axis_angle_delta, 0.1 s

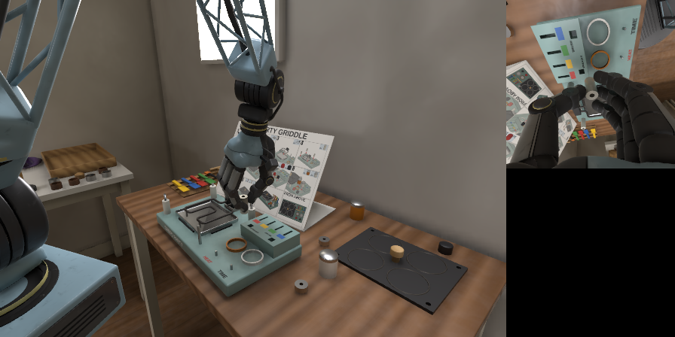R 504 -196 166, 6 20 -98, -75 66 8, 16, tips 0 -19 175, 30 13 176, 0 20 179, -30 14 176. Base. Camera -105 -478 484, 87 36 -34, 38 -93 -3

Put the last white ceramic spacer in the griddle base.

position: -3.1 5.4 0.1; rotation: 0.02 0.27 0.96 4.2; gripper: 0.1; thumb: 0.0 0.7 -0.2; index: 0.0 0.1 0.0; middle: 0.0 -1.1 -0.4; ring: 0.0 0.0 0.0
base: 0.0 0.0 0.0
